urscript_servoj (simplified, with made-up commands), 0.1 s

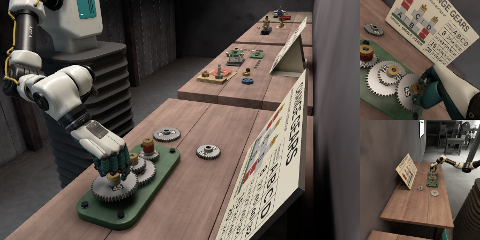R joints 26 33 80 42 -72 -18, 548 -439 950, 0 0 -100, 98 21 0, 23, tips 15 20 124, 15 73 125, 6 43 74, -10 41 65, -21 39 60. Torso joints 438. Base. Camera 978 -829 1354, -47 77 -44, 86 51 -3
servoj([0.4499, 0.5825, 1.3911, 0.7336, -1.2491, -0.3164])
rq_move(194)
set_thumb([0.015, 0.020, 0.124])
set_index([0.015, 0.073, 0.125])
set_middle([0.006, 0.043, 0.074])
set_ring([-0.010, 0.041, 0.065])
set_little([-0.021, 0.039, 0.060])
set_torso([0.438])
set_base([0.000, 0.000, 0.0000])

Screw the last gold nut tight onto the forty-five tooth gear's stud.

servoj([0.4312, 0.5657, 1.4215, 0.6596, -1.2397, -0.2086])
rq_move(210)
set_thumb([0.015, 0.024, 0.124])
set_index([0.015, 0.068, 0.125])
set_ring([-0.010, 0.041, 0.066])
set_base([0.000, 0.000, -0.0002])
